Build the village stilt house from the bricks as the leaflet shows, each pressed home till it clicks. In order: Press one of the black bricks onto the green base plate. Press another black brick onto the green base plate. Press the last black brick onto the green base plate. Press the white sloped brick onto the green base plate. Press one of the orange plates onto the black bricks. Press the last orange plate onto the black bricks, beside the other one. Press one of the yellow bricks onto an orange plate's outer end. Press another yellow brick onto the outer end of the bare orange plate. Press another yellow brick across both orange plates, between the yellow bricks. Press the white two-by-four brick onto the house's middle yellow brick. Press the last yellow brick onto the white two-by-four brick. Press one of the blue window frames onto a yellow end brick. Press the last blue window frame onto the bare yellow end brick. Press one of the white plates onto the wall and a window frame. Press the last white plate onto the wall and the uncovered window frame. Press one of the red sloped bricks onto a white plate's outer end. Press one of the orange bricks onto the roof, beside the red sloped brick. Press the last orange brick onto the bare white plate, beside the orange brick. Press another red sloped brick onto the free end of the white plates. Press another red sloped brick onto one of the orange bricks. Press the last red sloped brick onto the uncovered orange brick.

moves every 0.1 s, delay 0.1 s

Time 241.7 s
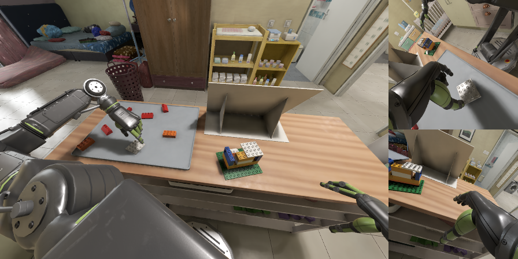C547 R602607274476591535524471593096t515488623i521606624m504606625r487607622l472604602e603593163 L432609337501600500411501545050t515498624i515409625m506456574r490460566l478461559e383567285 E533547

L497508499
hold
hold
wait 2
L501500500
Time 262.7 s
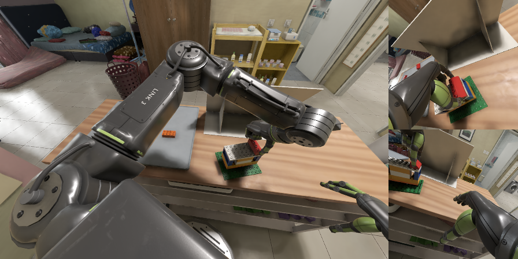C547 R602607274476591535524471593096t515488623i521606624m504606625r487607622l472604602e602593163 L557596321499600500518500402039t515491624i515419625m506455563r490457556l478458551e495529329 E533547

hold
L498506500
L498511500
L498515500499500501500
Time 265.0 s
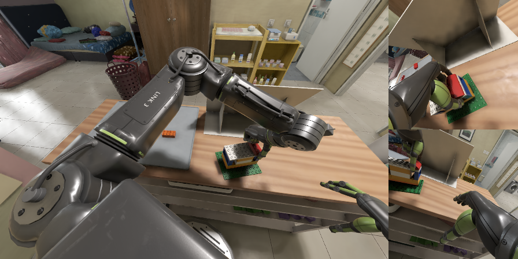C547 R602606274476591534524471593096t515488623i521606624m504606625r487607622l472604602e602593163 L557600321498600498516498401048t515497624i515412625m506456564r490458556l478459551e495532330 E533547

L498479500m500502508r500502507l501502506e498486497
L498474502501500500500t500499500m500500506r500501504l500501503
L498477512502500500500m500499504l500500503
L498485523503500501500m500499503r500500502l500500502
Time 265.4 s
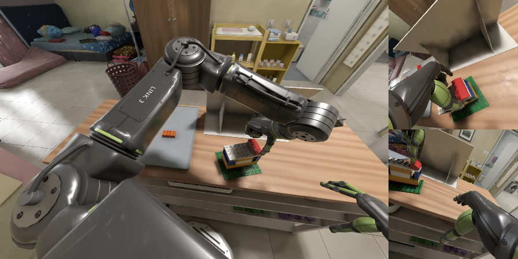C547 R602607274476591535524471593096t515488623i521606624m504606625r487607622l472604602e602593163 L557591324498600499516500401050t515498624i514409625m506457573r490460562l478460557e493527330 E533547

L497495525504500501500
L498501521504500500500r500500502
L498504512r500500502l501500501
L498506504r500500502
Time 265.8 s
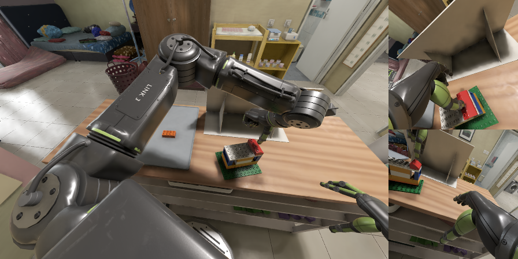C547 R602607274476591534524471593096t515488623i521606624m504606625r487607622l472604602e602593163 L556590333497600504516504401050t515498624i514409625m506457574r490460565l478460558e491527331 E533547

L499510500
L499513499500500501500
L498513499499500501500
L497515499l500501501
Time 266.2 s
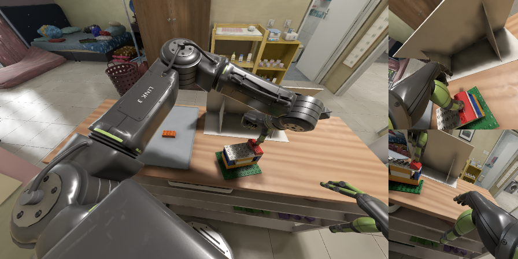C547 R602607274476591535524471593096t515488623i521606624m504606625r487607622l472604602e602593163 L557594333497600503516503401050t514498624i514409625m506457574r490460566l479460559e491529332 E533547

L497516499
L497515499501501502500t501499501
hold
hold
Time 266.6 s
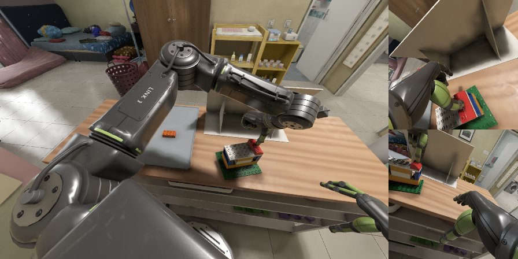C546 R602607274476591535524471593096t515488623i521606624m504606625r487607622l472604602e602593163 L557594333497600500516501401050t515498624i514409625m506457574r490460566l479461560e491530332 E533547

L497497499503500501500t500500501e504493496
L497482501504501501500
L490475503505505499500
L478479504503510499500
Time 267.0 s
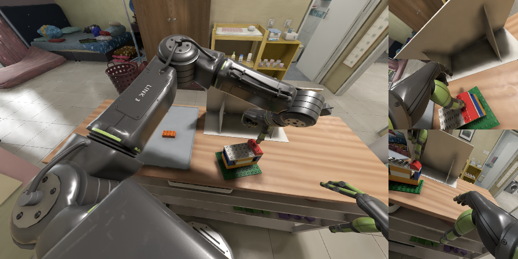C547 R602607274476591534524471593096t515488623i521606624m504606625r487607622l472604602e602593163 L555589333497600503513503401050t515498625i514409625m506457574r490460566l479461560e488526332 E533547

L464486508501516500500
L453490512500522500500
L444493514499528500500t500501499e416499513
L439495514499531500500e403507505
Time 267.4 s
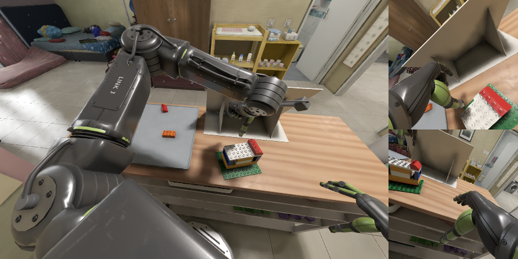C547 R602607274476591535524471593096t515488623i521606624m504606625r487607622l472604602e602593163 L536584338499600504481503402050t515498625i514409625m506457574r490460566l479461560e460523338 E533547

L438498513499532500500e398518494
L439500513499532500500
L442502514499532501500
L445503514499532501500
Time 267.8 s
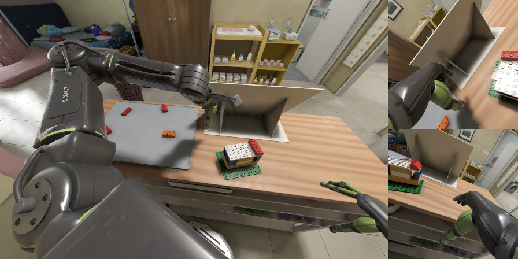C547 R602606274476591535524471593096t515488623i521606624m504606625r487607622l472604602e603593163 L511584344500600502437502422051t515499624i514409625m506457574r490460566l479461560e418534331 E533547

L449506513500530501500
L452508513500529501500
L453511513499529502500
L454514513500530502500
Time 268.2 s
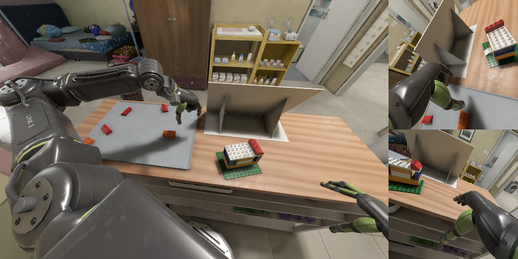C547 R602606274476591535524471593096t515488623i521606624m504606625r487607622l472604602e603593163 L490588349500600500410501456051t515499624i514409625m506457574r490460566l479461560e397548315 E533547

L456520512500530501500
L458527512500530501500
L465533510500526501500
L476535507500519501500
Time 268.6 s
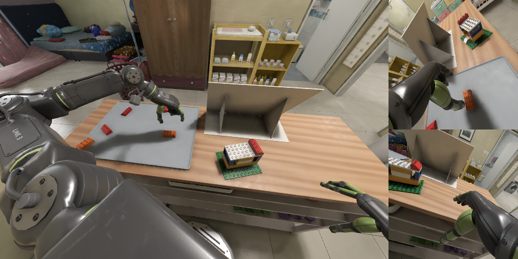C547 R602606274476591535524471593096t515488623i521606624m504606625r487607622l472604602e603593163 L472599354500600500400500497051t515499624i514409625m506457574r490460566l479461560e391552308 E533547

L486531504500512501500
L495523502
L499515500
L500506500501501500500
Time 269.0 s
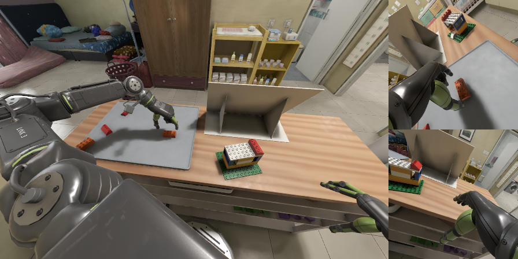C547 R602606274476591535524471593096t515488623i521606624m504606625r487607622l472604602e603593163 L468610355500600500400500507051t515499624i514409625m506457574r490460566l479461560e392552308 E533547

hold
L501499500500500500500
hold
L501501500
L501506500
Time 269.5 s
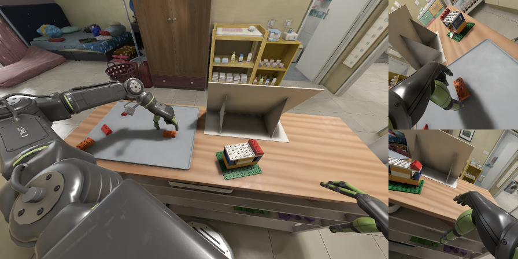C547 R602606274476591535524471593096t515488623i521606624m504606625r487607622l472604602e603593163 L468611355500600500400500508051t515499624i514409625m506457574r490460566l479461560e392552308 E533547

L501511500
L501515500
L501514500
L500510500
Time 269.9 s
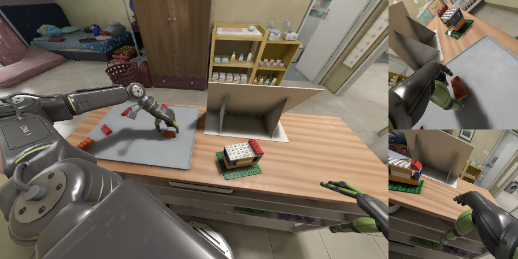C547 R602606274476591535524471593096t515488623i521606624m504606625r487607622l472604602e603593163 L468616355500600500400500508051t515499624i514409625m506457574r490460566l479461560e393552309 E533547

L500505500
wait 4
L501500500
L502500500
hold
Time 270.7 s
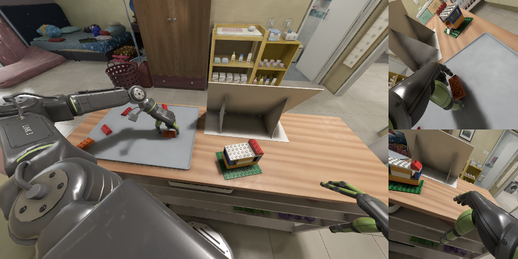C547 R602606274476591535524471593096t515488623i521606624m504606625r487607622l472604602e603593163 L468618355500600500400500508051t515499624i514409625m506457574r490460566l479461560e393552310 E533547

hold
hold
L500500500t500488500i501512500
L500501500t500486500i501513500
Lt499492500i500506500
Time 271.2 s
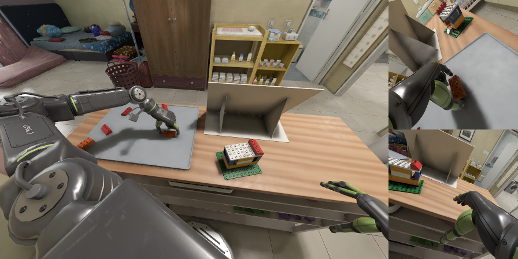C547 R602606274476591535524471593096t515488623i521606624m504606625r487607622l472604602e603593163 L468618355500600500400500508042t515493624i515415625m506457574r490460566l479461560e393552310 E533547

Lt500492500i500507500m500500499r500500499l500499499
Lt501480498i502519498m500500497r500500497l501500498
L501499500t502468495i503531494l501500497
L501495500m500500497r500500497l501500497
L502490499t502466494i503533493m500500497r500500497
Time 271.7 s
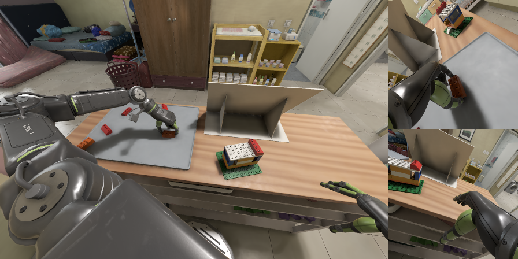C547 R602606274476591535524471593096t515488623i521606624m504606625r487607622l472604602e603593163 L469618355500600500400500508038t515490624i515417625m506456572r490460563l479461557e393552310 E533547

L507484498500499500500t503467493m500500497r500500497l500500497
L516479496500498500500m500500497r500500497
L530477493500494500500
L543478490500490500500t502467493m500500497r500499497l500499498
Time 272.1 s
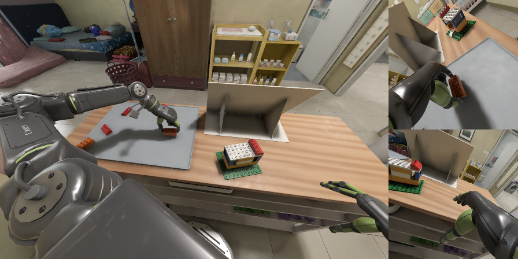C547 R602606274476591535524471593096t515488623i521606624m504606625r487607622l472604602e603593163 L474611354500600500400500505037t516489624i515417625m506456568r491460560l479461554e394551311 E533547

Re500500501 L553478486500485500500e517488520
L557477483500480500500t502468493i504532493m500500497l500499498e522484524
L553479482500477499500t501469494i503531494r499499499l500499499e526482524
L547484482499476499500e529481524
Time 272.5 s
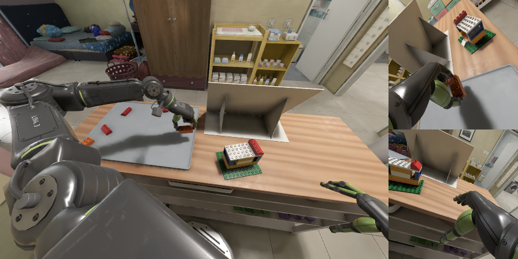C547 R602606274476591534524471593096t515488623i521606624m504606625r487607622l472604602e603593163 L496602348499600500402499481037t516489624i516417625m506456564r491459557l479460552e403545321 E533547

L543485482499475499500t501470494i502530494m500499499r499499499l500499499e535481525
L541486481500473500500t502471495r500499499l500499499e543482527
L541487481500471499500i503529495m500499499e551478526
L541488480500469499500r500499499e562477525
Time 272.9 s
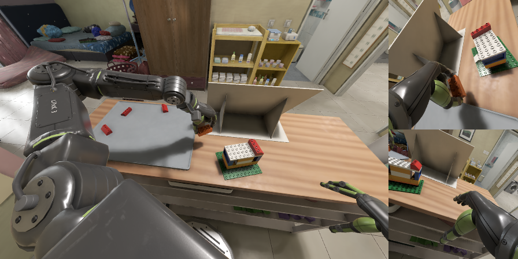C547 R602607274476591534524471593096t515488623i521606624m504606625r487607622l472604602e603593163 L515596340499600500416499446038t515489624i514417625m506455563r490458556l478458551e422536333 E533547

L540488478500467499500e573475520
L538489477500466499500e578476513
L536490478500465499500e580479504
L533492478499466499500e577483496
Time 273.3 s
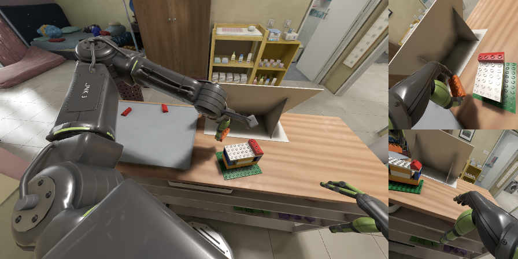C547 R602607274476591534524471593096t515488623i521606624m504606625r487607622l472604602e602593163 L531591331499600500452500413038t515489624i514417625m506455563r490457556l478458551e454526339 E533547

L530494479500467499500e573488489
L526496481500469500500e565493485
L523499482500472500500i504530494
L517503486500478500500
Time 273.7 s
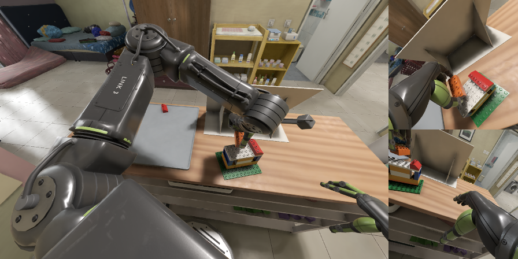C547 R602607274476591534524471593096t515488623i521606624m504606625r487607622l472604602e602593163 L544589323499600500498500400038t515489624i514417625m506455563r490457556l478458551e482523333 E533547

L511508490500484500500
L505510495500491499500
L501509499
L499505500
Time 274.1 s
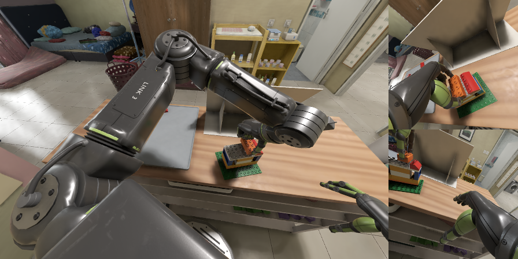C547 R602607274476591534524471593096t515488623i521606624m504606625r487607622l472604602e602593163 L549593319499600500518500402038t515489624i515417625m506455563r490457556l478458551e490526331 E533547

hold
hold
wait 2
L498499500
L497499501
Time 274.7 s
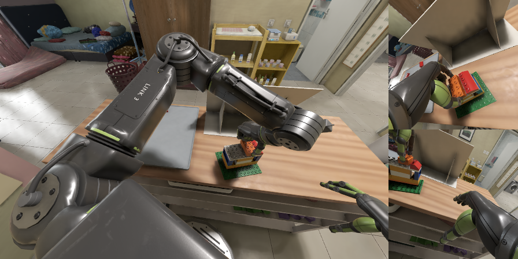C547 R602607274476591535524471593096t515488623i521606624m504606625r487607622l472604602e602593163 L549594319500600500518500402038t515489624i515417625m506455563r490457556l478458551e490526331 E533547

hold
L498499500
hold
hold
L501500500499499500500
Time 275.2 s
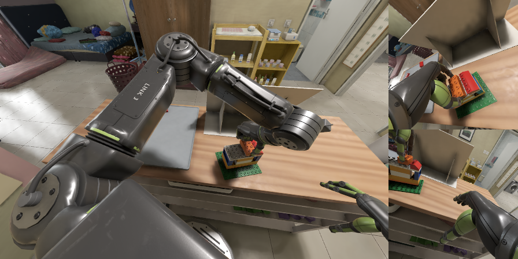C547 R602607274476591535524471593096t515488623i521606624m504606625r487607622l472604602e602593163 L549594319500600500518500402038t515489624i515417625m506455563r490457556l478458551e490526331 E533547

L503501501499498500500
L502502501
L500502500
L499503500
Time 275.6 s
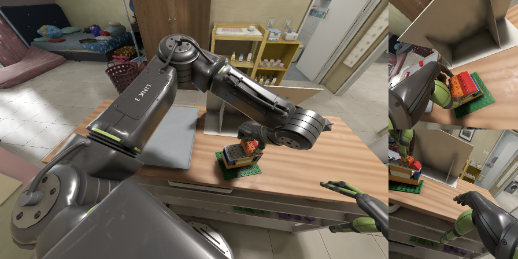C547 R602607274476591535524471593096t515488623i521606624m504606625r487607622l472604602e602593163 L550595319500600499520499402038t515489624i515417625m506455563r490457556l478458551e491527331 E533547

L499504500
hold
Lt503470494
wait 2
L498501500t501484499i501516499
Lt500501500i500501500
Lt500502500i500498500
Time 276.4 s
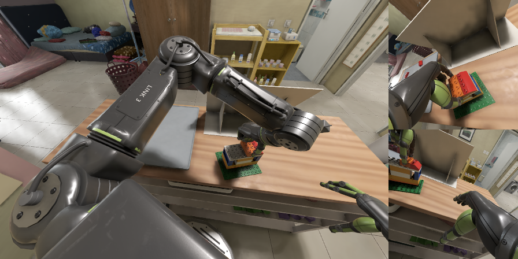C547 R602607274476591535524471593096t515488623i521606624m504606625r487607622l472604602e602593163 L550596320500600500520500402039t515490624i515416625m506455563r490457556l478458551e491528331 E533547

L499499499t500504500i500496500
L499492499t500509500i500491500m500501503r500501502l500501501
L499485501501500500500t500508500i500491500m500501507r500502506l501503503
L497484511502500500500t500504500i500497500m500502507r500502506l500501504
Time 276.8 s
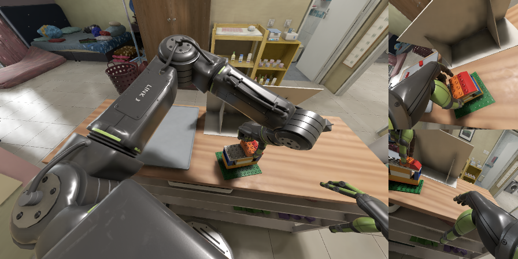C547 R602607274476591535524471593096t515488623i521606624m504606625r487607622l472604602e602593163 L550593320499600500520500402051t515498624i515407625m506456566r490459558l478460552e490526331 E533547

L495486520503500500500m500500506r500501503l500501503
L494493525504500501500t500498500m500500505r500500504l500499504e490493502
L494500523504500501500r500500504l501501504
L496505515t500499500r500500504l501501504
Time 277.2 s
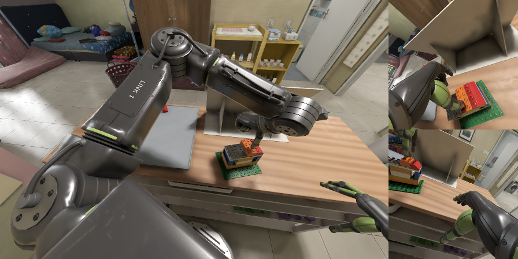C547 R602607274476591535524471593096t515488623i521606624m504606625r487607622l472604602e602593163 L548590329498600505520505402050t515498624i515408625m506457573r490460564l478460557e486524332 E533547

L498507505
L499509501
L499512499500500500500
L497516499499500501500
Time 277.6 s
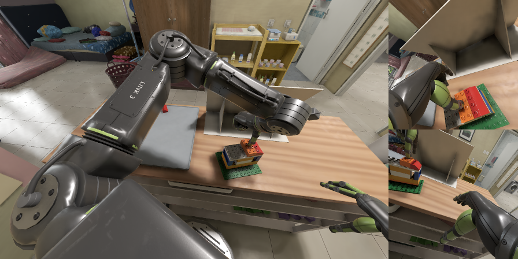C547 R602607274476591535524471593096t515488623i521606624m504606625r487607622l472604602e602593163 L548593331499600505520505402050t514498624i515408625m506457574r490460566l479461559e486526333 E533547

L497519499499501502500
L497518499
hold
L498517499502500503500t501500501
